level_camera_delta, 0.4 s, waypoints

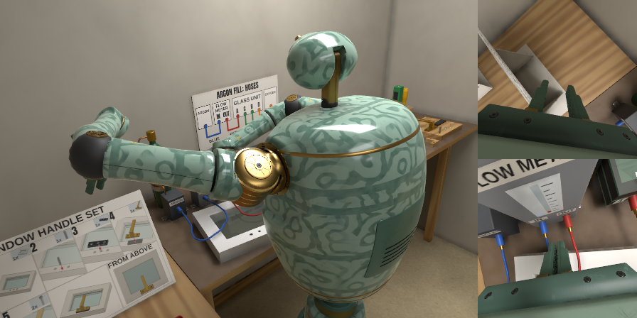R -141 644 1114, -24 91 35, 83 1 55, 4. L -467 456 848, -44 89 -8, 27 21 94, 34. Base. Camera 749, -4 43 90, 100 9 0

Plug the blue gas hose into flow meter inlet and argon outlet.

R541505486492505495503 L479498471488467502500 B500500500
